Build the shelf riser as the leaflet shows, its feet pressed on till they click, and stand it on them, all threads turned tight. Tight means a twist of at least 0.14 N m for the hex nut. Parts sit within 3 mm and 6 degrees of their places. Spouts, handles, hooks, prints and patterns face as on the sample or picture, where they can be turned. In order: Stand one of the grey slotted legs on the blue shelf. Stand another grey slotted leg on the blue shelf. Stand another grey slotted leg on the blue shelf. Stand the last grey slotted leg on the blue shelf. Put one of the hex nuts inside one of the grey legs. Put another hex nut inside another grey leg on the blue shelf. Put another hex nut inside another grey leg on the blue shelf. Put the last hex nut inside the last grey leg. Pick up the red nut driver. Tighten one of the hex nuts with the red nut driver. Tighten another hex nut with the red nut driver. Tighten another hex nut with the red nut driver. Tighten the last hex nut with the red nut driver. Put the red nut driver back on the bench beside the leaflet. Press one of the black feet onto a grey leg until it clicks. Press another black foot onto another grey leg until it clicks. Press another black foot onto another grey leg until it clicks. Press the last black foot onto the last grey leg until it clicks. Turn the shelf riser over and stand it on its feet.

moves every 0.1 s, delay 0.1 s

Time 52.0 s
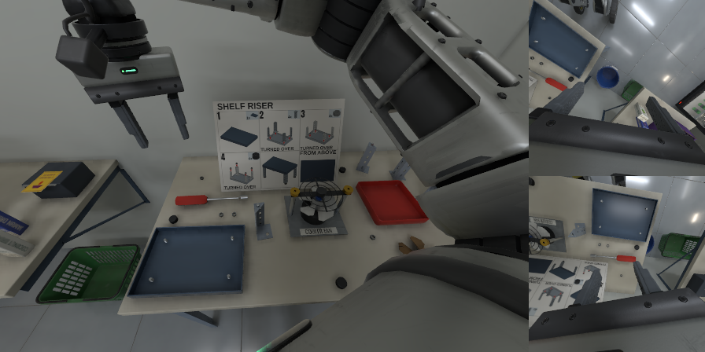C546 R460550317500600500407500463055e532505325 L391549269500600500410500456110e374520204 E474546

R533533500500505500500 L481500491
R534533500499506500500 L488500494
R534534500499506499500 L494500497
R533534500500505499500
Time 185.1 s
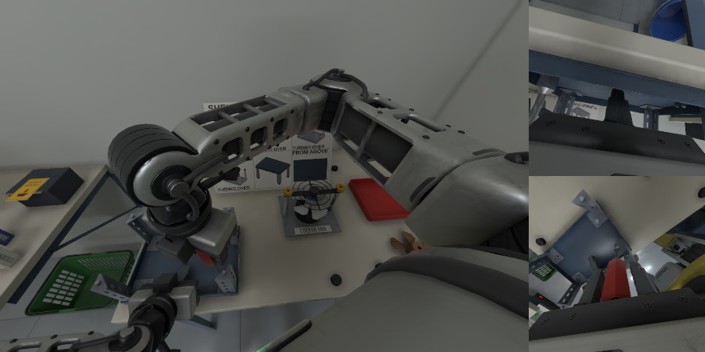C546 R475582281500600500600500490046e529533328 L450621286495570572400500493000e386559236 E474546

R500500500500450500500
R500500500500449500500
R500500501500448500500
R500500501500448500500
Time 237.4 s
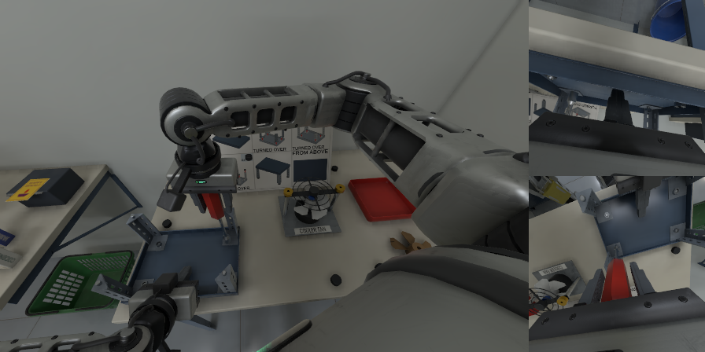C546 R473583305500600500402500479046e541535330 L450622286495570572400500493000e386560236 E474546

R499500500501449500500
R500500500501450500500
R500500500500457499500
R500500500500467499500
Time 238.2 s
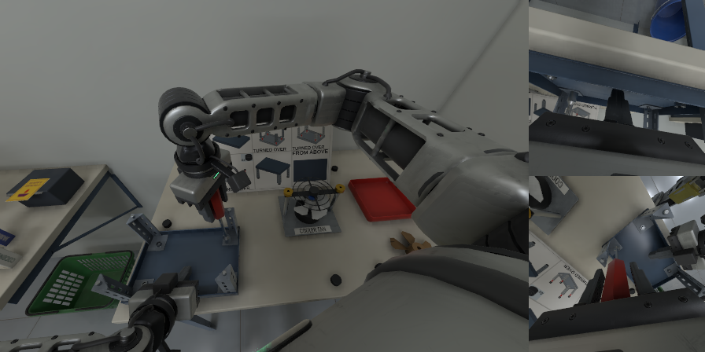C546 R473583305500600500464500407046e540534330 L450622286495570572400500493000e386560236 E474546

R499501501500500500460
R500500500500500500460
hold
R500500500500503500500
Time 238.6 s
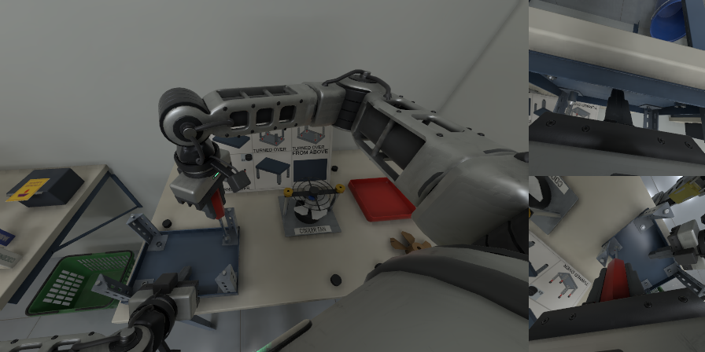C546 R473583305500600500464500407029e540534330 L450622286495570572400500493000e386560236 E474546

R500500500500515500500
R500500500500530500500
R500500501499541500500e500497500
R500500501499548500500
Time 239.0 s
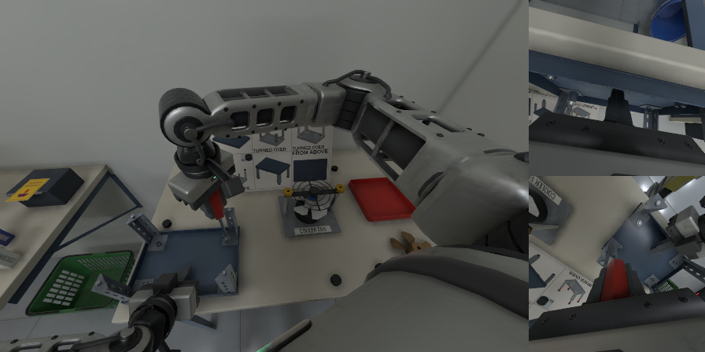C546 R473583305500600500437500423029e541534330 L450622286495570572400500493000e386560236 E474546

R500500500500551500500
R499500500500551500500
R499500500500551500500
R500500500500552500500
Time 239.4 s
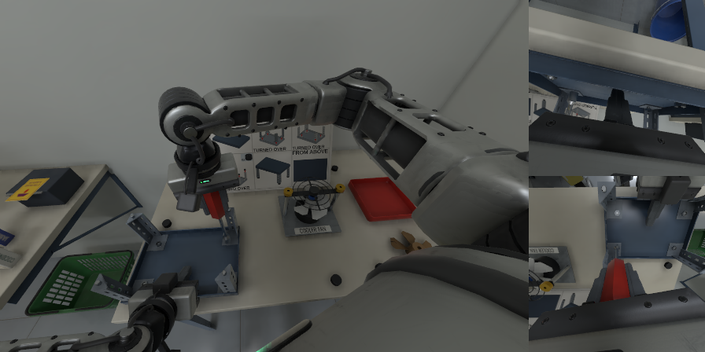C546 R473583305500600500401500489029e540534330 L450622286495570572400500493000e386560236 E474546

R500500500500552500500
R500500501500551500500
R500500501500551500500
R500500500500551500500
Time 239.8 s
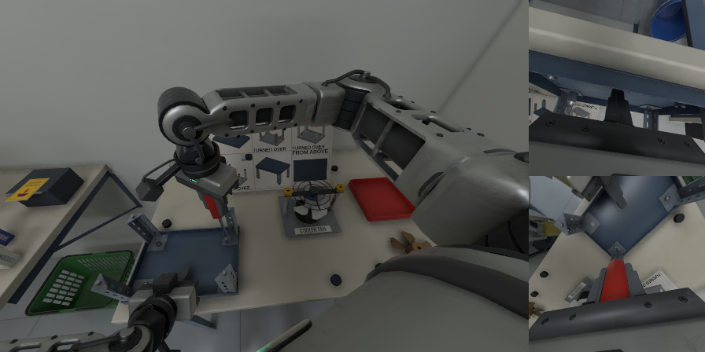C546 R473583305500600500428500570029e540535330 L450622286495570572400500493000e386560236 E474546

R499500500500551500500
R499500500500552500500
R500500500500552500500
R500500500500551500500
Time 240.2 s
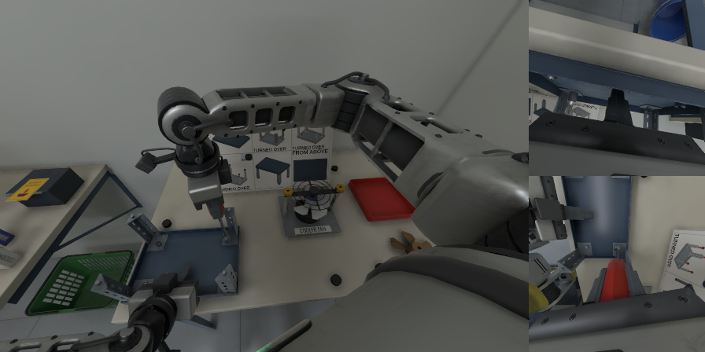C546 R473583305500600500489500599029e540535330 L450622286495570572400500493000e386560236 E474546

R500500501500551500500
R499500501500551500500
R500500501501551500500
R500500500501552500500
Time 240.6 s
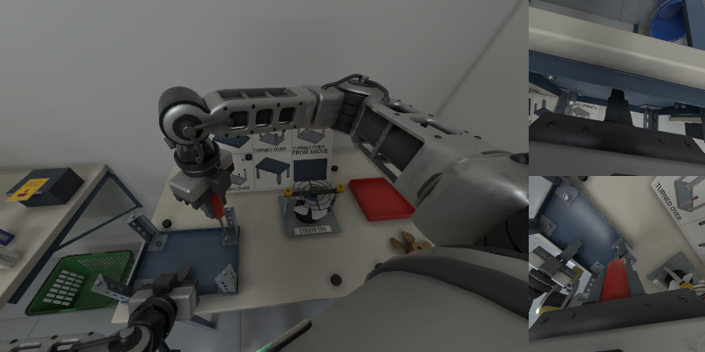C546 R473583305500600499570500572029e540536330 L450622286495570572400500493000e386560236 E474546

R500500501501552500500e499497500
R500500501500551500500
R500500501500551500500
R500500501501551500500
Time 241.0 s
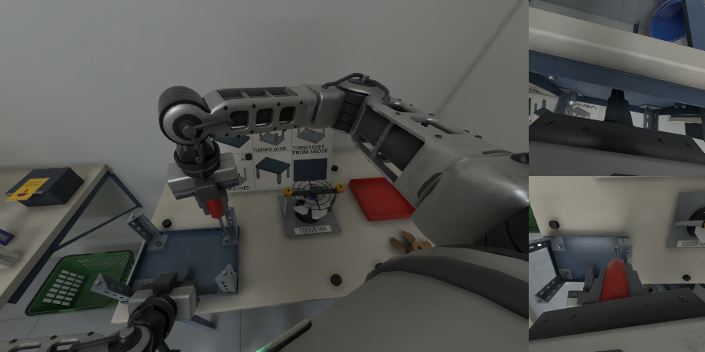C546 R473583305500600499599500511029e541536330 L450621286495570572400500493000e386559236 E474546

R499500500501552499500
R499500501500550499500
R500500501500542500500
R501500501501533500500
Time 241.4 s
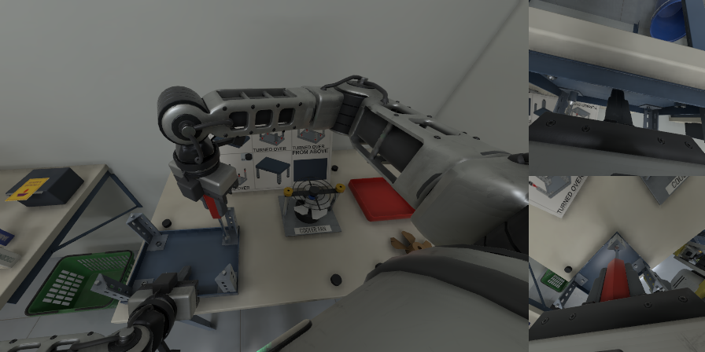C546 R473583305500600499575500434029e540537330 L450621286495570572400500493000e386559236 E474546

R500500500501519500500
hold
hold
R500500501500500500517
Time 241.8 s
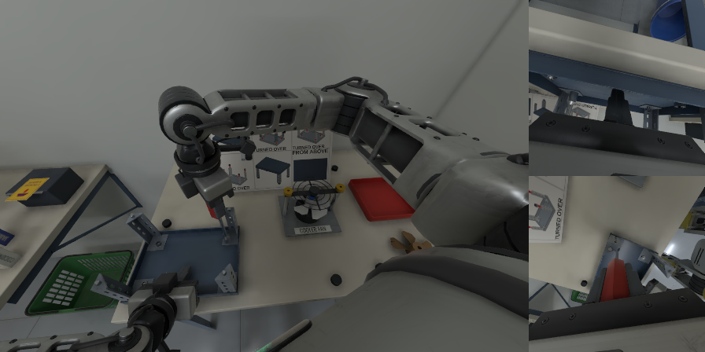C546 R473583305500600500563500423029e540537330 L450621286495570572400500493000e386559236 E474546

hold
hold
hold
hold
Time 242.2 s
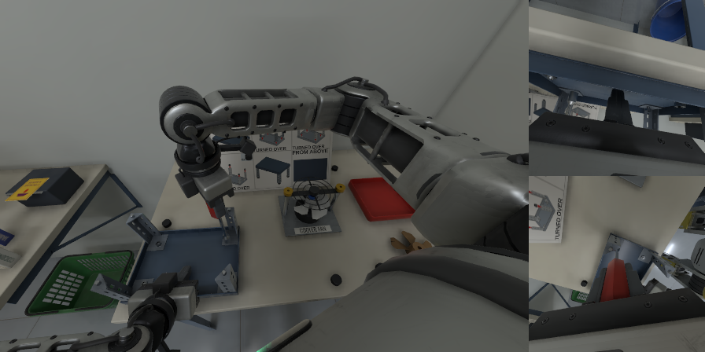C546 R473583305499600499563500423030e540537330 L450621286495570572400500493000e386559236 E474546

hold
R500500500500497499500
R500500500500484499500
R499500500500470500500
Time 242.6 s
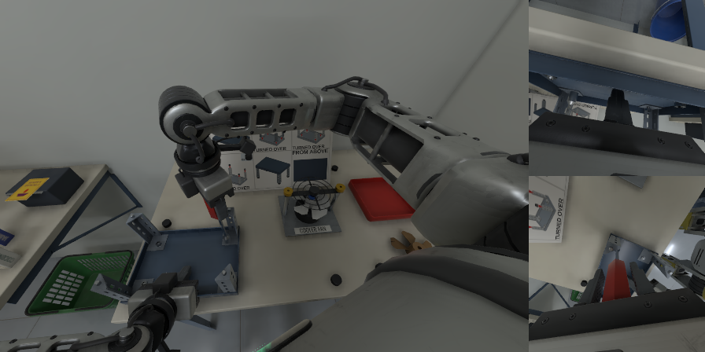C546 R473582305500600500567500426046e540537330 L450621286495570572400500493000e386559236 E474546

R499500500500459500500
R500500500500452500500
R500500501500449500500
R500501501500449500500
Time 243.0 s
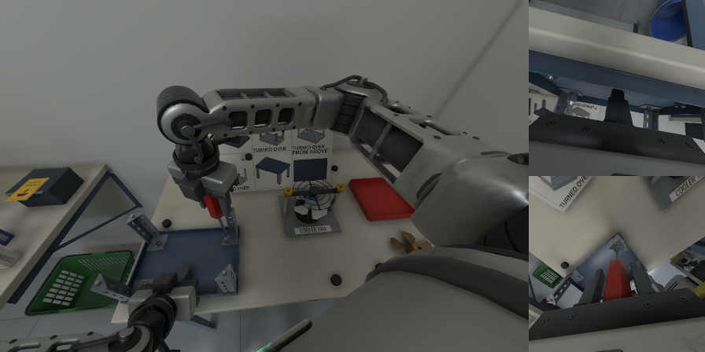C546 R473582305500600500600500492046e540536330 L450621286495570572400500493000e386559236 E474546

R500501500500449500500
R500500500500448501500
R500500501500448500500
R500500501500449500500
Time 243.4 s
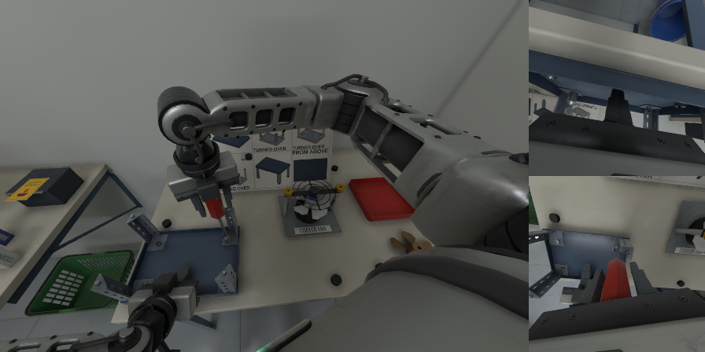C546 R473583306500600500576500565046e540536330 L450621286495570572400500493000e386559236 E474546

R499500500500449500500
R499500500500449500500
R500500500500448500500
R500500500500448500500
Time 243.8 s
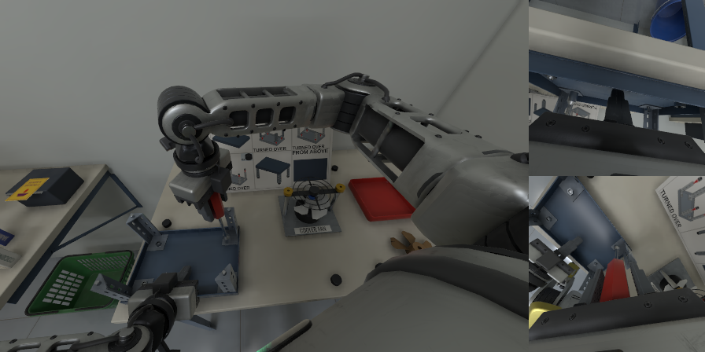C546 R473582305500600500508500600046e540535330 L450621286495570572400500493000e386559236 E474546

R500501500500449500500
R500501500500449500500
R500500501500448500500
R499500501500448500500
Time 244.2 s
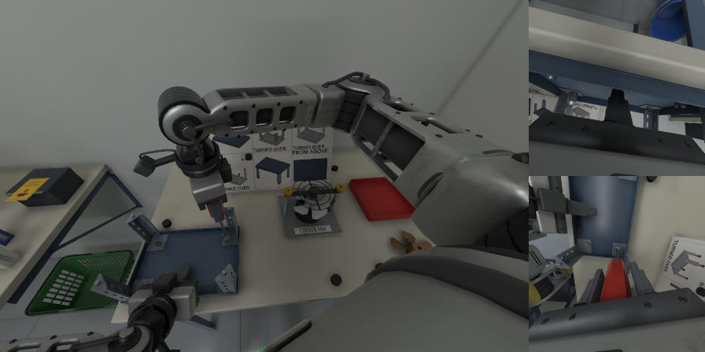C546 R473583305500600500443500582046e540535330 L450621286495570572400500493000e386559236 E474546

R499500500500449500500
R500500500500449500500e500496500
R500500500500449500500
R500500500500449500500
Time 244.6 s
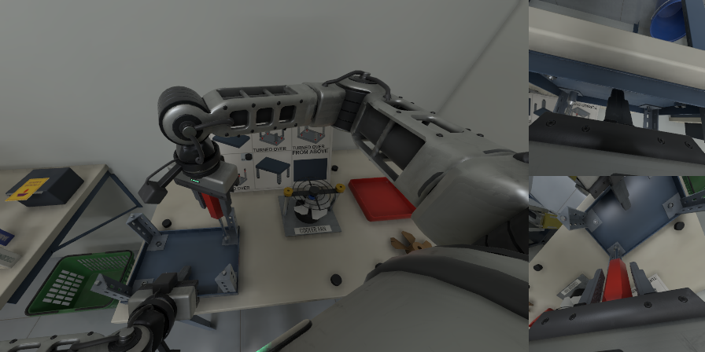C546 R473583305500600500402500517046e540534330 L450622286495570572400500493000e386560236 E474546

R500500500500448500500
R500500501500448500500
R500500501500449499500
R500500500500450499500
